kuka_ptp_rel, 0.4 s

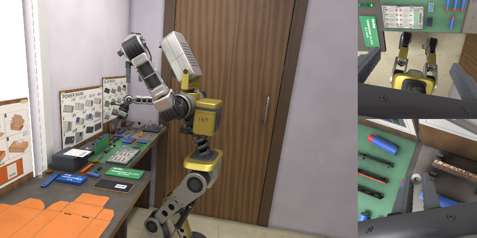R joints 76 32 -77 69 -100 65 172, 620 -148 70, 33 29 -90, 68 -74 0, 15. L joints 152 21 -110 88 -34 99 -118, 335 69 420, 0 0 -100, 0 -100 0, 110. Torso joints 366. Base. Camera -343 1161 515, 34 -91 -23, -93 -37 7

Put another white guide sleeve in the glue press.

R: PTP_REL {A1 -3.48, A2 17.51, A3 2.57, A4 16.14, A5 4.06, A6 0.55, A7 -4.93}
R: GRIP(9.0)
